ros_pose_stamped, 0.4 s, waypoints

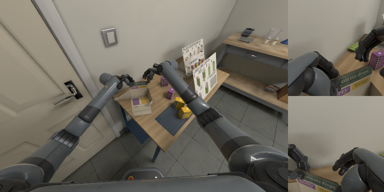R 705 -43 173, -15 56 -82, 98 19 -5, 56, tips 17 10 124, 27 82 125, 6 82 125, -16 80 121. L 687 58 147, 5 -60 -80, -100 1 -6, 0, tips 20 -47 119, 25 -61 125, 6 -58 123, -13 -54 121. Base. Camera 125 -4 639, 67 -3 -75, -4 -100 0
right_pose: {position: {x: 0.7052, y: -0.0434, z: 0.1734}, orientation: {x: -0.613, y: -0.730, z: -0.174, w: 0.247}}
right_gripper: {position: 0.0557}
right_thumb: {thumb_x: 0.0172, thumb_y: 0.0097, thumb_z: 0.1239}
right_index: {index_x: 0.0267, index_y: 0.0816, index_z: 0.1251}
right_middle: {middle_x: 0.0056, middle_y: 0.0823, middle_z: 0.1248}
right_ring: {ring_x: -0.0155, ring_y: 0.0799, ring_z: 0.1207}
left_pose: {position: {x: 0.6871, y: 0.0580, z: 0.1466}, orientation: {x: 0.662, y: -0.680, z: 0.243, w: 0.203}}
left_gripper: {position: 0.0000}
left_thumb: {thumb_x: 0.0205, thumb_y: -0.0475, thumb_z: 0.1188}
left_index: {index_x: 0.0248, index_y: -0.0614, index_z: 0.1246}
left_middle: {middle_x: 0.0056, middle_y: -0.0579, middle_z: 0.1233}
left_ring: {ring_x: -0.0132, ring_y: -0.0541, ring_z: 0.1209}
base: {forward: 0.0000, left: 0.0000, turn_left: 0.000}

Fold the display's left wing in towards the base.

right_pose: {position: {x: 0.7056, y: -0.0334, z: 0.1584}, orientation: {x: -0.613, y: -0.730, z: -0.175, w: 0.246}}
right_gripper: {position: 0.0413}
right_thumb: {thumb_x: 0.0172, thumb_y: 0.0181, thumb_z: 0.1239}
right_index: {index_x: 0.0266, index_y: 0.0751, index_z: 0.1251}
right_middle: {middle_x: 0.0056, middle_y: 0.0732, middle_z: 0.1249}
right_ring: {ring_x: -0.0153, ring_y: 0.0722, ring_z: 0.1208}
left_pose: {position: {x: 0.6847, y: 0.0580, z: 0.1272}, orientation: {x: 0.668, y: -0.678, z: 0.225, w: 0.208}}
left_thumb: {thumb_x: 0.0216, thumb_y: -0.0671, thumb_z: 0.1079}
left_index: {index_x: 0.0228, index_y: -0.0411, index_z: 0.1165}
left_middle: {middle_x: 0.0056, middle_y: -0.0499, middle_z: 0.1202}
left_ring: {ring_x: -0.0134, ring_y: -0.0503, ring_z: 0.1193}
